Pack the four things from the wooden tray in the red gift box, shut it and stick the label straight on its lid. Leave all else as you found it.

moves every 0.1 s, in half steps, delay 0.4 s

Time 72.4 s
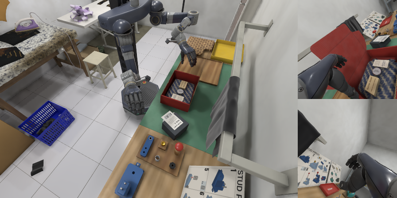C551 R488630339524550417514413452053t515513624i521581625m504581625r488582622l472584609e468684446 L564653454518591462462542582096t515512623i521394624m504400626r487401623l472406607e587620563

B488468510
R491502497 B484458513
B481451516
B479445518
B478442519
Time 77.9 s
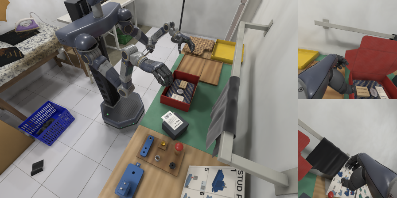C551 R520612368550572451556430455037t515522624i521573625m504574625r488574622l472576609e457668410 L566643479504562422402517509067t515494624i521412625m504411625r488413621l472411609e499673560

R565478578507486506500t499500500i500498500m500498500r500498500l500498500 L569496487491504509500t500496500i500505500m500505500r500505500l500504500e541464483
R565476578507486506500t500504499m500499500 L573496463495510504500t500496500i500505500m500505500
R564476578507486506500t500499500i500498500m500498500r500498500 L573498448500516500500t500496500i500505500m500505500r500504500l500503500
R565478576507486506500t500503500i500499500m500500501 L560498449499516498500t500496500i500504500m500505500
R567482572507486506500t500500501i500498500m500498500r500498500l501498500 L546498461499510498500i500502500m500501500
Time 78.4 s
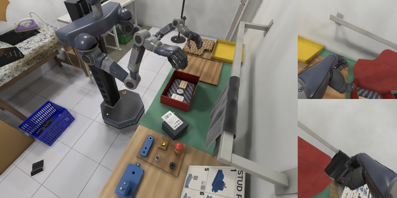C551 R538606391551578463566437458033t515524624i521571625m504572625r488572622l472574609e469656416 L584640487501551414400501500056t515489624i521418625m504417625r488419621l472418609e504667561

R576492562506488504500t500504499m500499500 L522498476502504499500t500496500i500503500m500501500
R581504546504492503500t500501500m500497500r500498500l500498500 Lt500499500i500501500m500501500
R569514525t500504499m500499500
R553516508501498497500t500498500m500498500l500499500 Li500499500
R528510498m500499500
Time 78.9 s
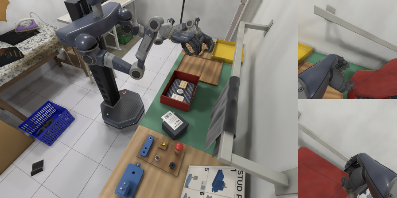C551 R558601412549583474574445463028t515526625i521569625m504570625r488569622l472572609e477643426 L600640476489550414401500512045t515483624i521424626m504422625r488423622l472421609e516655551

Rt500498501
hold
hold
R497500499
hold
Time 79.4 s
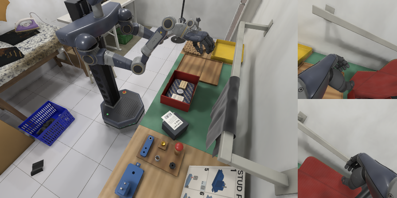C551 R573604417549584477576446464026t515527624i521568625m504567625r488568622l472570609e480637430 L600640475489550414401500512044t515483624i521424626m504424625r488423622l472421609e517654550

R496502497
R495502494 L496498495
hold
hold
L496498500
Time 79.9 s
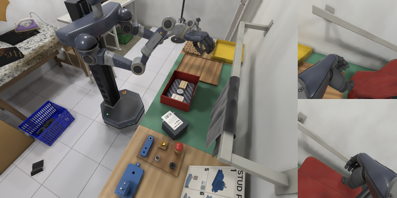C551 R572604417550584477576445464026t515527625i521568625m504567625r488568622l472570609e479637430 L600640475490550414401500512044t515483624i521424626m504424625r488423622l472421609e517654550

hold
R499504498
R506522495499500498500
R512544492497500495500
R515554489497500493500
R515554489495500489500
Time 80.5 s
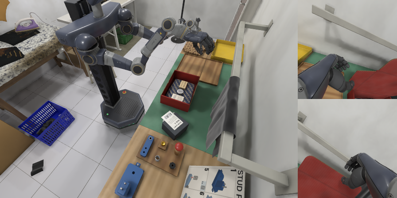C551 R572604416550584477576445464026t515527625i521568625m504567625r488568622l472570609e479638430 L600640475490550414401500512044t515483624i521424626m504424625r488423622l472421609e516654550

R512550492492500484500
R505544497491500480500
R496530500488500475500
R487518502486500471500
R484516503485500469500
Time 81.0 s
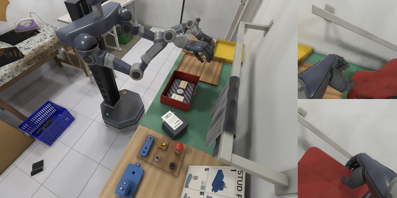C551 R577617414555579474572439466026t515527625i521568625m504567625r488568622l472570609e476647429 L600640475489550414401500512044t515483624i521424626m504424625r488423622l472421609e516654550

R482516504485500467500
R485516505486502467500l500496500
R486516502486502465500t500500499
R486518502486500465500l500494500
R486518502486502465500t500499500m500501500r500501500
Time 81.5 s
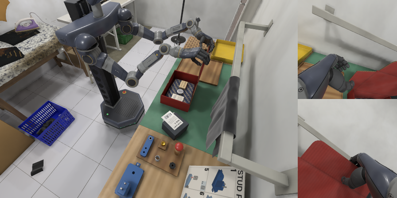C551 R576622415573559465553419476026t515526625i521568625m504567625r488568622l472573609e467664428 L600640475490550414401500512044t515483624i521424626m504424625r488423622l472421609e516654550

R486522502486502467500
R487524502488500470500t500497500i500503501m500503500r500503500l500496500
R489526501491500476500
R492528502496500482500t500494500i500506500m500505500r500505500l500497500
R492528502499500489500t500496500
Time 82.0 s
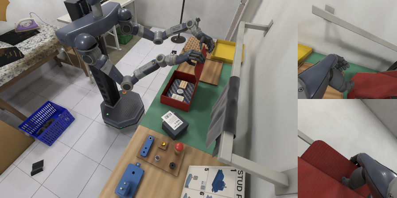C551 R572623417587527459525404489028t515525624i521568625m504568625r488568622l472574609e456676430 L600640475490550414401500512044t515483624i521424626m504424625r488423622l472421609e516654550

R494530501t500496501i500506500m500505500r500505500l501498501
R494528501503500496500t500498500i500503500
R494526501t500496500i500504500m500505500r500505500l501501501
R494526501i500502500
R494526501503500501500t500496500i500503500m500504500r500504500l502501500
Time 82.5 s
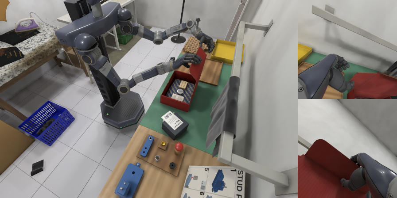C551 R569627418590510457509400497039t515520624i521574625m504573625r488574622l472577609e450681427 L600640475490550414401500512044t515483624i521424626m504424625r488423622l472421609e517654550

R494526501504500503500t500496500i500503500m500503500r500503500l502501500
R494526501505500506500t500496500i500504500m500504500r500504500l502502500
R490524502509500514500t500496500l502501501
R486520504510500517500m500502500
R491514504508500512500l501498501
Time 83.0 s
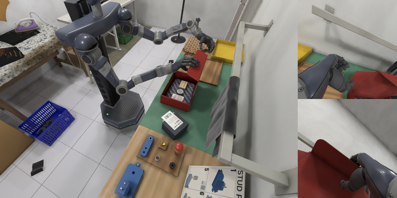C551 R567633419590510458509401497050t515515624i521580626m504579625r488580622l472583609e447683426 L600640475490550414401500512044t515483624i521424626m504424625r488423622l472421609e517654550

Rl500501500
R501508497i500497500l499500500
Rm500497499r499498500
R501510497503502505500l499500500
R496520500508502516500
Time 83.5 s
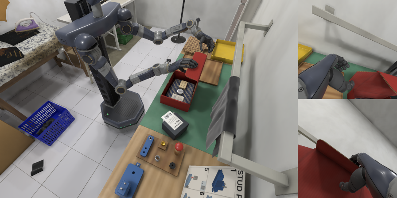C551 R564637420589521459519402491060t515511624i521585626m504585626r488585622l474586610e444686430 L600640475490550414401500512044t515483624i521424626m504424625r488423622l472421609e516654550

R491524500512502525500i500496500m501496500r500498500l500500499
R487500502515500526500i500495500m501495500
R486464502513500523500i500494500
R486428502510500522500m500495500r501498500
R477412498512500521500i500496500m500496500r501500500
